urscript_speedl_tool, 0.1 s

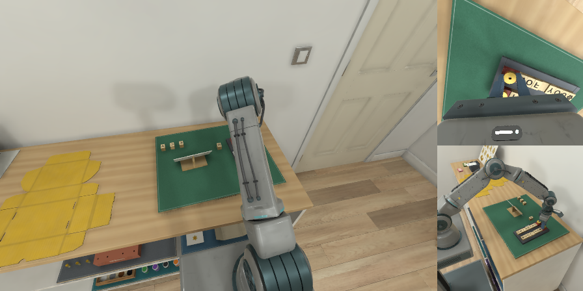R 128 661 698, 0 100 1, 69 0 -72, 26. Base. Camera 718, 0 72 69, 100 0 0

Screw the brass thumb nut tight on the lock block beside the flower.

speedl(in_tool([0.000, 0.000, 0.000, 0.00, 0.01, 2.10]), a=5)
rq_move(204)
set_base([0.000, 0.000, 0.00])
